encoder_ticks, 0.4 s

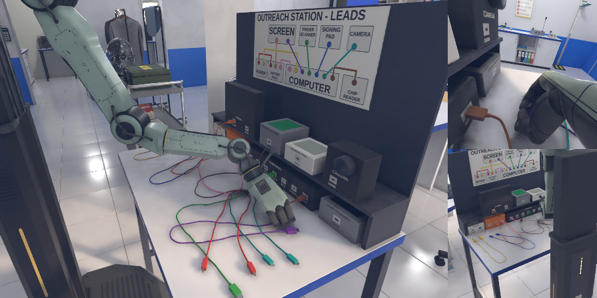R joints 26 18 64 -42 -52 99, 619 -373 6, 43 -14 -89, -17 -98 7, 0, tips 22 45 129, 25 62 131, 8 53 89, -13 49 79. Torso joints 736. Camera 172 -937 566, 35 84 -42, 92 -39 -1
2345,2252,2780,1573,1453,3179,0,22,45,129,25,62,131,8,53,89,-13,49,79,736

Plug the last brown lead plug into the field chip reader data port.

2356,2201,2852,1588,1445,3152,0,24,57,123,28,52,124,8,53,86,-13,49,76,736
